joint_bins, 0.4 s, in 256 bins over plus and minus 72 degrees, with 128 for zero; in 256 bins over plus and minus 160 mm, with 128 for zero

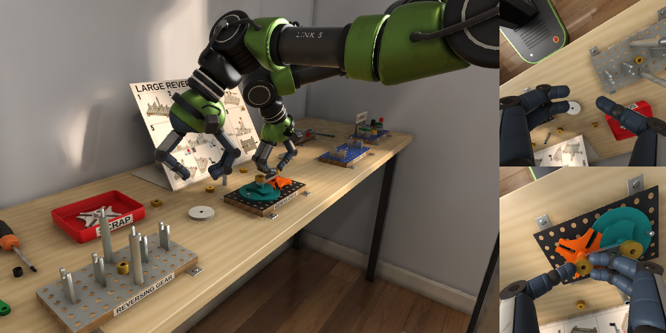R joints -35 13 59 -25 -103 -39, 424 -36 857, 1 1 -100, 26 97 1, 16, tips 0 -17 128, 12 16 130, -12 16 130. L joints -1 -18 109 -35 -70 -116, 379 274 949, 0 -1 -100, 55 83 -1, 34, tips 0 26 129, 12 -25 131, -12 -24 130. Torso joints 835. Base. Camera -21 654 1177, 57 -74 -35, -79 -62 2

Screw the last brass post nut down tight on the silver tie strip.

142 130 126 179 124 205 3 128 128 128 128 128 128 128 128 128 128 128 128 128 128 128 67 128 128 128 128 128 128 128 128 128 128 128 128 128
